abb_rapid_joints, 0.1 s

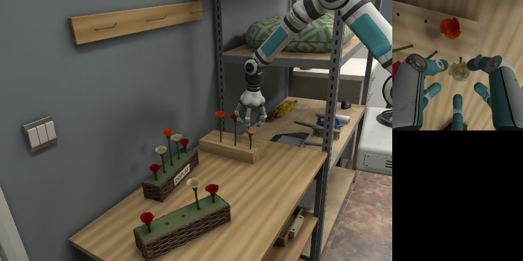R joints 16 35 101 0 39 -148, 609 -160 199, 10 -3 -99, -67 74 -9, 61, tips 0 -38 146, 36 -12 147, 23 31 147, -23 31 147, -37 -12 147. Torso joints 774. Base. Camera 144 1067 744, 48 -78 -40, -87 -49 -8
MoveAbsJ [16.2,34.6,100.7,-0.4,38.7,-147.9], vmax, fine, tool0;
g_MoveTo 61.0;
Set_thumb [0.0,-38.3,146.1];
Set_index [36.3,-11.6,146.9];
Set_middle [22.7,31.2,146.9];
Set_ring [-22.6,31.3,146.8];
Set_little [-36.9,-11.9,146.9];
Set_torso [774.1];
Set_base [0.0,0.0,0.0];

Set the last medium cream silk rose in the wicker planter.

MoveAbsJ [17.1,35.0,101.9,2.0,36.0,-150.6], vmax, fine, tool0;
g_MoveTo 60.7;
Set_thumb [0.0,-38.4,146.1];
Set_index [36.0,-11.9,146.8];
Set_middle [22.8,31.1,147.1];
Set_ring [-23.1,30.9,146.7];
Set_little [-37.5,-12.4,146.9];
Set_base [0.0,0.1,0.0];
